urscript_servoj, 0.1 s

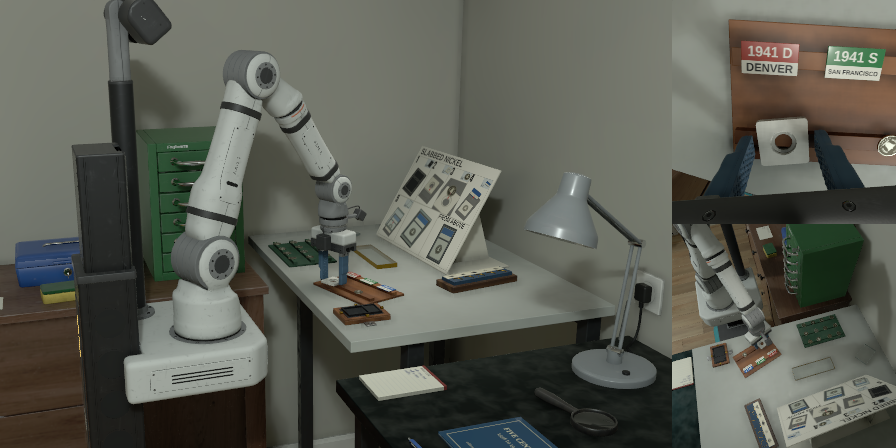R joints -24 14 131 0 35 -2, 406 155 29, 0 0 -100, 43 -90 0, 53. Torso joints 406. Base. Camera -278 -1703 681, 34 91 -25, 94 -35 0
servoj([-0.4203, 0.2526, 2.2801, -0.0010, 0.6100, -0.0288])
rq_move(132)
set_torso([0.406])
set_base([0.000, 0.000, 0.0000])

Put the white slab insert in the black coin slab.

rq_move(157)
set_base([0.000, 0.000, 0.0001])
